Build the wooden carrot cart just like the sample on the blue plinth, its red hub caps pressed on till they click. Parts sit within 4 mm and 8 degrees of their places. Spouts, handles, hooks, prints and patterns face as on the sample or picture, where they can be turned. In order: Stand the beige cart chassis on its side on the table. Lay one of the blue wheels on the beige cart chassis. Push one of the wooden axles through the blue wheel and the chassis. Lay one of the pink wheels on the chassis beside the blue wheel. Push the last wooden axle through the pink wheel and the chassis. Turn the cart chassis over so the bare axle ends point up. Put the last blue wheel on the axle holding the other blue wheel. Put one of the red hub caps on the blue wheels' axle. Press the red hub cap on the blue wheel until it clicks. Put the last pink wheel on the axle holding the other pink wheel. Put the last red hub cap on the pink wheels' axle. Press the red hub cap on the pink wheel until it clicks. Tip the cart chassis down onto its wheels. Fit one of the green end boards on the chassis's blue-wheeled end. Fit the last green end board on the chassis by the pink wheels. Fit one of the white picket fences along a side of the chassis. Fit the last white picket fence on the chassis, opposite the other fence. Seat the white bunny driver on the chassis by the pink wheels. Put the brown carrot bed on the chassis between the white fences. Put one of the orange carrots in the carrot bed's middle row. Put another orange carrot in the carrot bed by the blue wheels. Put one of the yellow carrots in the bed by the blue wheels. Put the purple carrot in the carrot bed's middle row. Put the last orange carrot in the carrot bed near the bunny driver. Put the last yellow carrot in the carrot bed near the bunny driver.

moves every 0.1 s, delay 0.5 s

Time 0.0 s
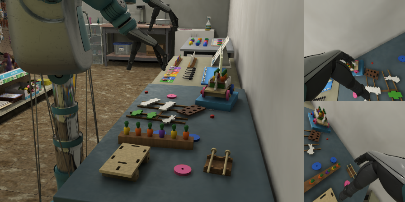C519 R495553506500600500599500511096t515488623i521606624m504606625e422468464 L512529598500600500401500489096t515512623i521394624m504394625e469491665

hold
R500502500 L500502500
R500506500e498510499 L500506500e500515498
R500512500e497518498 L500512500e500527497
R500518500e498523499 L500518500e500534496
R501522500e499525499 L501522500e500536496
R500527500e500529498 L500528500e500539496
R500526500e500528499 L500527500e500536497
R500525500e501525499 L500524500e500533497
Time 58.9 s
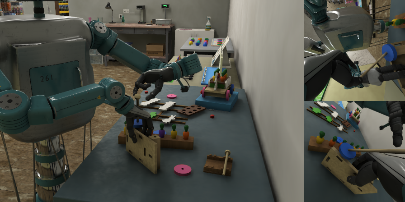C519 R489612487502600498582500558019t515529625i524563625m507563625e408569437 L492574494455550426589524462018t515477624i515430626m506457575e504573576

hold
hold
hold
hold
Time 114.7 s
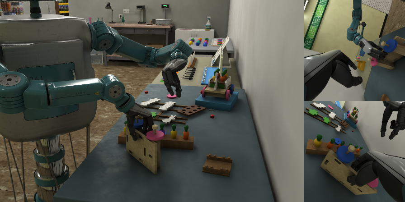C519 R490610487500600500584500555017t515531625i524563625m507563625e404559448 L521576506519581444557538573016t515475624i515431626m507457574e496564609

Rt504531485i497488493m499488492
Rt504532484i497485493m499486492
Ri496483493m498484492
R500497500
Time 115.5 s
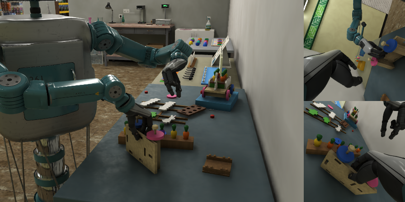C519 R490610487500600500584500555004t515538624i525557625m507557625e404559448 L521576505519581444557538573016t515475624i515431626m507457574e496564609

R500486500e502483495
R500492500e502489497
Re501496499
hold
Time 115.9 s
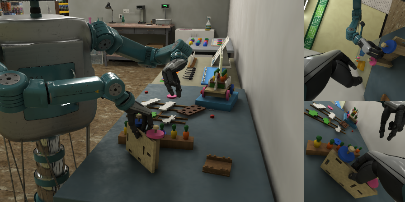C519 R490608487500600500584500555004t515539624i523558626m504557625e404557447 L521576505519581444557538573016t515475624i515431626m507457574e496564609

Rt504529486i497482492
hold
hold
hold
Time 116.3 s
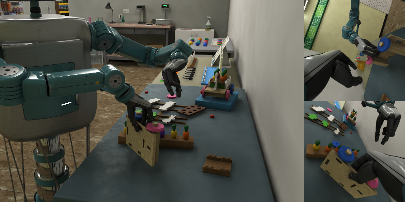C519 R490602487500600500584500555004t515539624i523558626m504557625e404552446 L521577505519581444557538573016t515475624i515431626m507457574e496563609

hold
R500488500
R500475500
R500462500e503474495
R500454500t503529486e503464494
R500450500e504459496
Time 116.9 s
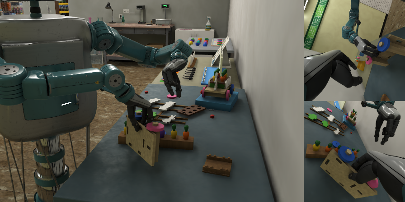C519 R490602487500600500584500555004t515539624i523558626m504557625e404552446 L521576505519581444557538573016t515475624i515431626m507457574e496563609

R500452500e502461498
R500463500e501472500
R500478500e501481501
R500490500e501490501
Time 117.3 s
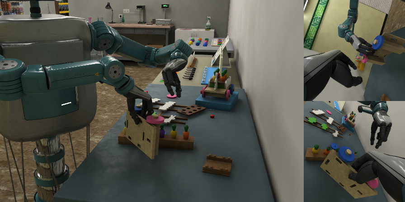C519 R490591487500600500584500555004t515539624i523558626m504557625e405542444 L521576505519581444557538573016t515475624i515431626m507457574e496563609

Re500496500
hold
hold
hold
